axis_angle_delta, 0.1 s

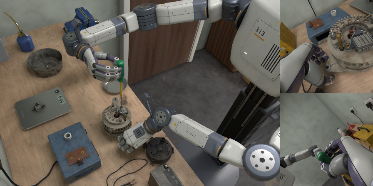R 559 -229 359, -77 64 -2, 63 77 8, 19, tips 16 33 123, 21 68 125, 4 67 124, -13 65 123, -28 64 109. L 579 -115 52, 0 -28 -96, -100 1 0, 44, tips 15 -17 124, 21 -76 125, 4 -76 125, -12 -76 122, -28 -79 109. Base. Camera 833 280 914, -38 -52 -77, -85 53 6

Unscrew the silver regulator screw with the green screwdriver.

right position: 0.0 0.2 0.0; rotation: -0.02 -0.06 1.00 8.0; gripper: 0.4; thumb: 0.0 2.5 -1.1; index: 0.0 -1.5 -0.4; middle: 0.0 -0.9 -0.3; ring: 0.0 -0.4 -0.1
left position: 0.0 0.0 0.0; gripper: 4.4; thumb: 0.0 0.0 0.0; middle: 0.0 -0.1 0.0; ring: 0.0 0.0 0.0; little: 0.0 0.0 0.0
base: 0.0 0.0 0.0
